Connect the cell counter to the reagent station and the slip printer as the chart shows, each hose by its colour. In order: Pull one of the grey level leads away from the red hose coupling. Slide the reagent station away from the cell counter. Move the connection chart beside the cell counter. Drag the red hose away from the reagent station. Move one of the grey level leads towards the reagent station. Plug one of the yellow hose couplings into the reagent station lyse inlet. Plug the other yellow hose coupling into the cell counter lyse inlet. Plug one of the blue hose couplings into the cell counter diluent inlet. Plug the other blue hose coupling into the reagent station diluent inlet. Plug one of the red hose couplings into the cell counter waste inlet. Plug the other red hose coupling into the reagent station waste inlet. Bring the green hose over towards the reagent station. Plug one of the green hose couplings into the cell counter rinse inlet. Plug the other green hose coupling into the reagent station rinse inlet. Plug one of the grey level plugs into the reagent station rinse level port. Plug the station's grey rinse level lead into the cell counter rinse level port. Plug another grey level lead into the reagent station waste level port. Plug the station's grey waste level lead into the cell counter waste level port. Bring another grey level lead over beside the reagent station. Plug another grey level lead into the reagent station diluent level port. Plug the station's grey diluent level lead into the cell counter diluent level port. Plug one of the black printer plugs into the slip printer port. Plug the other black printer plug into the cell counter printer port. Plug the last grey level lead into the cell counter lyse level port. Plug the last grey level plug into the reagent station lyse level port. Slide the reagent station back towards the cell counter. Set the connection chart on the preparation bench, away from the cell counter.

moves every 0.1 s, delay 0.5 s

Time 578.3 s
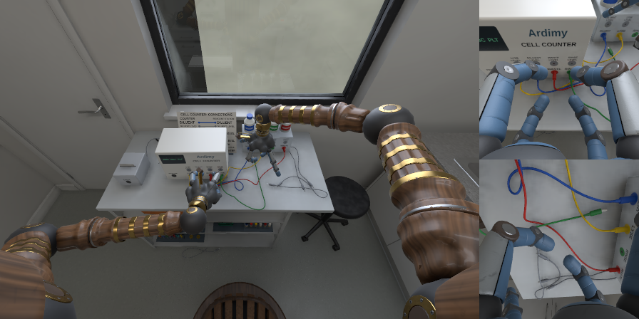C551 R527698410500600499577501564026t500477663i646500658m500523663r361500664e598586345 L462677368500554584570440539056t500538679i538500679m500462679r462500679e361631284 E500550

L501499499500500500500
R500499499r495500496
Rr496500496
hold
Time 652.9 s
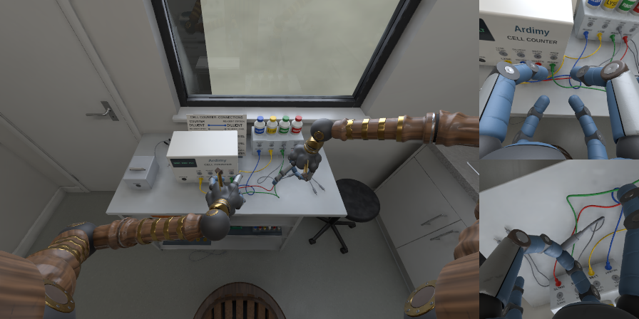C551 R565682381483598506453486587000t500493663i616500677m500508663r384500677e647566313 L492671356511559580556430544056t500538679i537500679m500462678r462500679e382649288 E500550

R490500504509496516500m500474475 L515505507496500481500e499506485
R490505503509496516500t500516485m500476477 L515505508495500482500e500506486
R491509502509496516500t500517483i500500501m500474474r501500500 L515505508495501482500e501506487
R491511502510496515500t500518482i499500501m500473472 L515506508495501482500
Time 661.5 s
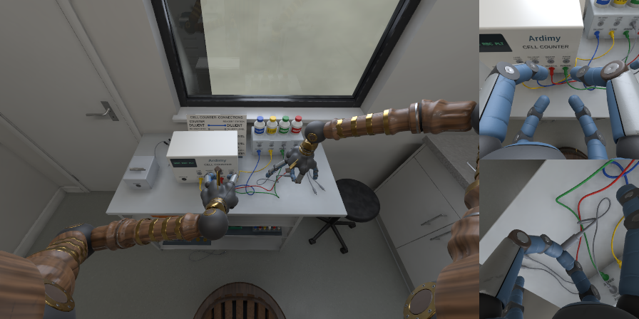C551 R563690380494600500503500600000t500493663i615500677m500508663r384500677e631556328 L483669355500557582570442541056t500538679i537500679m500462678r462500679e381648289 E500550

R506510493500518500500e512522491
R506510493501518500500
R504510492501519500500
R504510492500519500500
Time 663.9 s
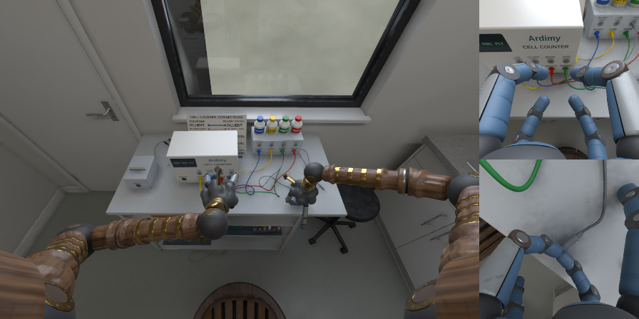C551 R574727363499600502600501504000t500493663i617500676m500508663r385500677e645604306 L483669356500557582570442541056t500538679i537500679m500462678r462500679e381648290 E500550

Rt500498500
Rt500497500m500502500
Rt500497500m500503500
Rt500495500i505500497m500506500r495500498
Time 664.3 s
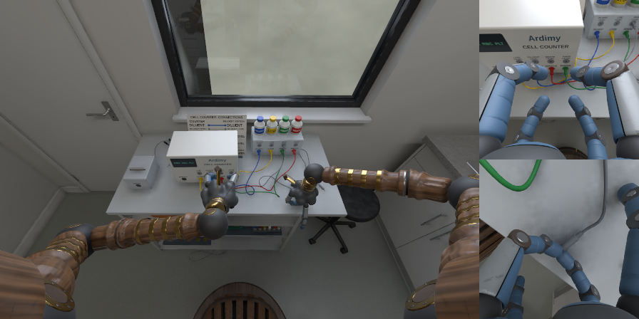C551 R574728363499600503600501504000t500493663i617500676m500508663r385500677e645604305 L483669356500557582570442541056t500538679i537500679m500462678r462500679e381648290 E500550

Rt500490500i508500496m500511500r484500491
Rt500490500i523500486m500510500r483500491
Rr483500490
Ri524500482r486500490
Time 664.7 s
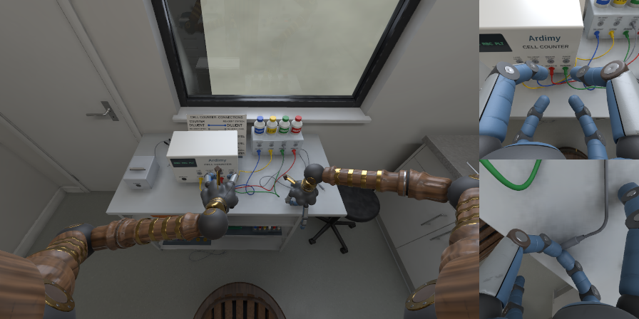C551 R574728363499600503600501504000t500491663i617500676m500509663r385500677e645604306 L483669356500557582570442541056t500538679i537500679m500462678r462500679e381648290 E500550

Ri512500491r487500490
Rt500500499i505500496r490500492
hold
hold
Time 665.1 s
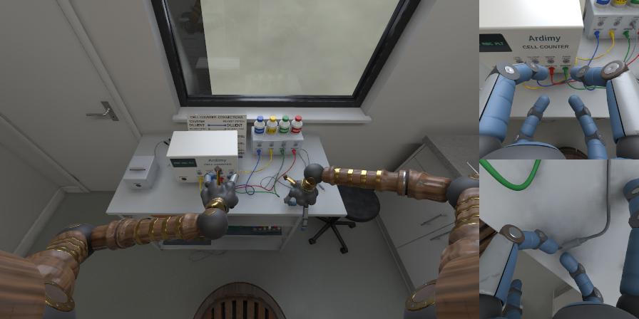C551 R574728363499600502600501504018t500481663i631500668m500519663r371500670e645604306 L483669356500557582570442541056t500538679i537500679m500462678r462500679e381648290 E500550

R499498499r498500499
R499495500
R500486499
R500477500499499500500
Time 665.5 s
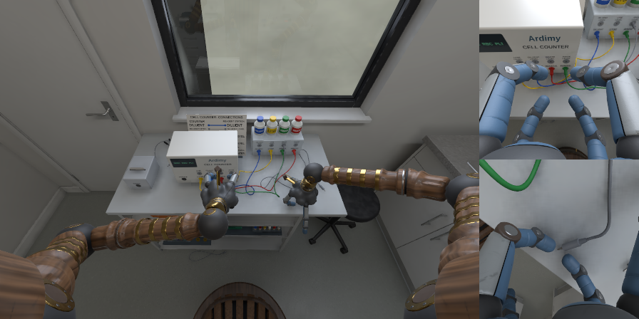C551 R574728363500600501600500504022t500479663i647500657m500521663r356500659e644604306 L483669356500557582570442541056t500538679i537500679m500462678r462500679e381648289 E500550

R499467505498492499500e501477510
R499460511498485499500e498468517
R498460513498482499500e498467516
R499464512499480500500e497473513
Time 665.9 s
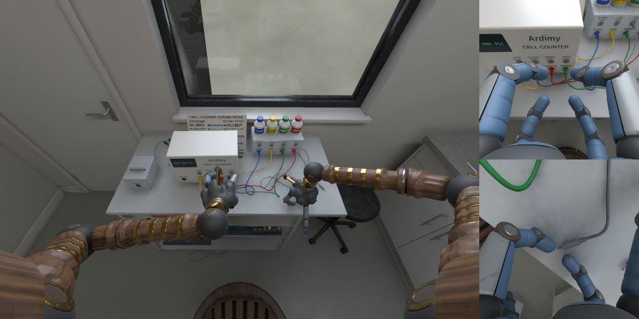C551 R574725363500600500600500504022t500479663i646500658m500521663r354500657e645602306 L483669356500557582570442541056t500538679i537500679m500462678r462500679e381648289 E500550

R499478507499469500500e497476511
R500492501500457500500e494481512
R499499499500452500500e493487511
R499499499500451500500
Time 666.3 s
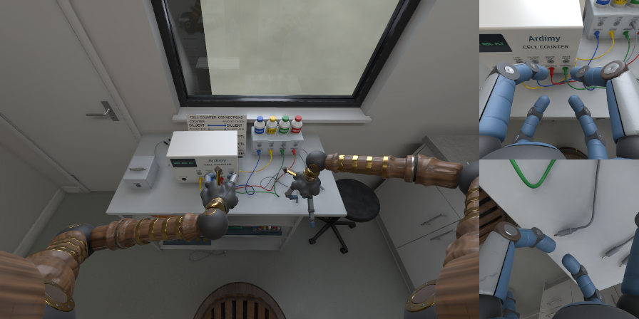C551 R574710367501600498597500523022t500479663i646500658m500521663r354500657e646590311 L483669356500557582570442541056t500538679i537500679m500462678r462500679e381648289 E500550

R500499499500451500500e493486510
R500500499500451500500
R499499499500451500500e493487509
R499499498500451500500
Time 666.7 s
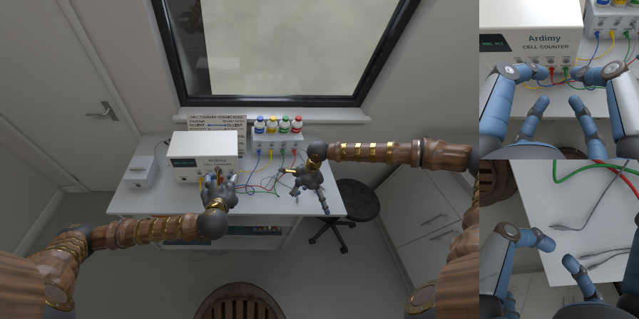C551 R574704369502600499568500573022t500479663i646500658m500521663r354500657e644581315 L483669356500557582570442541056t500538679i537500679m500462678r462500679e381648289 E500550

R499499499500451500500e494485508
R500499499500452500500
R499498499500452500500e494487507
R500499499500451500500
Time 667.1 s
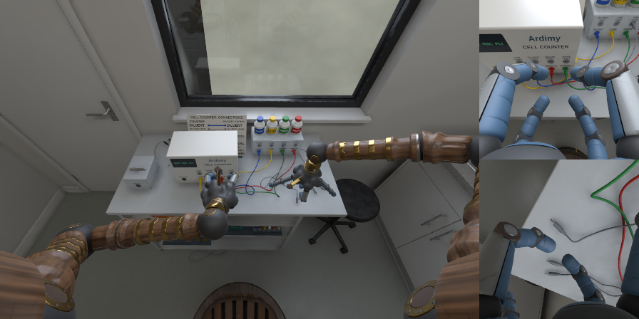C551 R574705369502600500499500600022t500479663i646500658m500521663r354500657e642575318 L483669356500557582570442541056t500538679i537500679m500462678r462500679e381648289 E500550

R499499499500452500500e493489507
R500499499500455500500
R499499499500471500500
hold
